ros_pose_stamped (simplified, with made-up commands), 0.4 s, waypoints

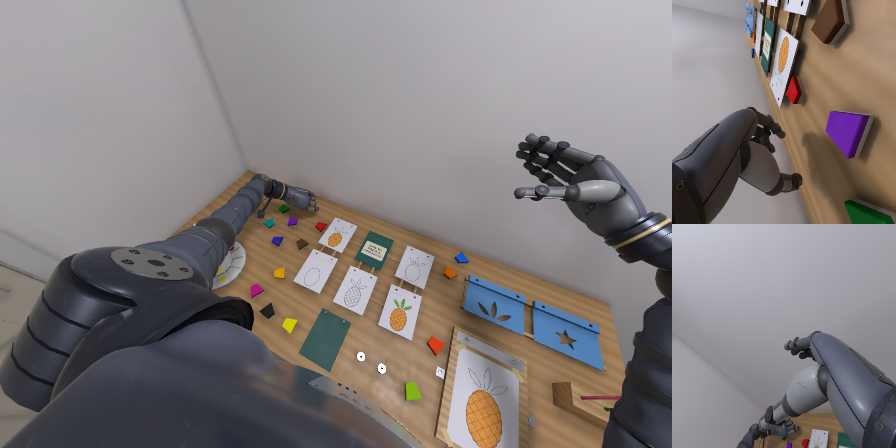R 512 -70 504, -4 100 -4, 99 5 15, 96, tips 15 -12 123, 21 106 124, 4 106 125, -13 107 122, -28 104 102. L 602 458 42, 65 3 -76, -4 100 0, 38, tips 15 -10 125, 15 -83 126, 6 -44 74, -10 -40 66, -21 -39 59. Base. Camera 115 39 720, 53 32 -79, 51 -86 0
right_pose: {position: {x: 0.5118, y: -0.0703, z: 0.5042}, orientation: {x: -0.458, y: -0.557, z: -0.516, w: 0.462}}
right_gripper: {position: 0.0960}
right_thumb: {thumb_x: 0.0149, thumb_y: -0.0120, thumb_z: 0.1231}
right_index: {index_x: 0.0211, index_y: 0.1056, index_z: 0.1242}
right_middle: {middle_x: 0.0039, middle_y: 0.1063, middle_z: 0.1253}
right_ring: {ring_x: -0.0125, ring_y: 0.1067, ring_z: 0.1216}
right_little: {little_x: -0.0281, little_y: 0.1044, little_z: 0.1022}
left_pose: {position: {x: 0.6021, y: 0.4583, z: 0.0421}, orientation: {x: -0.019, y: 0.938, z: 0.007, w: 0.345}}
left_gripper: {position: 0.0383}
left_thumb: {thumb_x: 0.0147, thumb_y: -0.0102, thumb_z: 0.1245}
left_index: {index_x: 0.0151, index_y: -0.0833, index_z: 0.1256}
left_middle: {middle_x: 0.0060, middle_y: -0.0437, middle_z: 0.0739}
left_ring: {ring_x: -0.0096, ring_y: -0.0398, ring_z: 0.0662}
left_little: {little_x: -0.0213, little_y: -0.0390, little_z: 0.0595}
base: {forward: 0.0000, left: 0.0000, turn_left: 0.000}

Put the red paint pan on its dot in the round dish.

right_pose: {position: {x: 0.5114, y: -0.0702, z: 0.5044}, orientation: {x: -0.458, y: -0.557, z: -0.516, w: 0.462}}
left_pose: {position: {x: 0.5914, y: 0.4380, z: 0.0598}, orientation: {x: -0.194, y: 0.963, z: 0.033, w: 0.186}}
left_gripper: {position: 0.0384}
left_thumb: {thumb_x: 0.0147, thumb_y: -0.0101, thumb_z: 0.1245}
left_index: {index_x: 0.0151, index_y: -0.0837, index_z: 0.1254}
left_middle: {middle_x: 0.0060, middle_y: -0.0437, middle_z: 0.0732}
left_ring: {ring_x: -0.0097, ring_y: -0.0398, ring_z: 0.0663}
left_little: {little_x: -0.0209, little_y: -0.0389, little_z: 0.0589}
